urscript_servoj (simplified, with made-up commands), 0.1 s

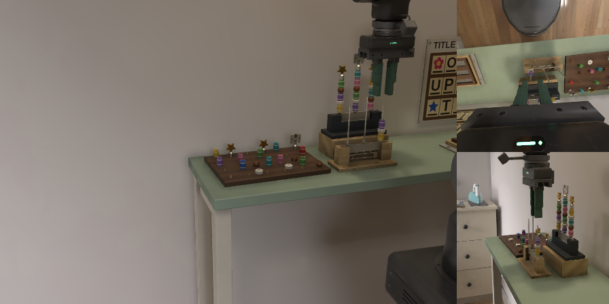R joints -10 15 93 0 73 7, 454 5 1017, 0 0 -100, -6 100 0, 20. Torso joints 387. Camera -578 574 1262, 93 -19 -33, -21 -98 -1
servoj([-0.1801, 0.2532, 1.6225, -0.0019, 1.2662, 0.1195])
rq_move(209)
set_torso([0.387])

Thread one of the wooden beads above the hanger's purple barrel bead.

servoj([-0.2865, 0.2332, 1.5927, -0.0010, 1.3190, 0.2258])
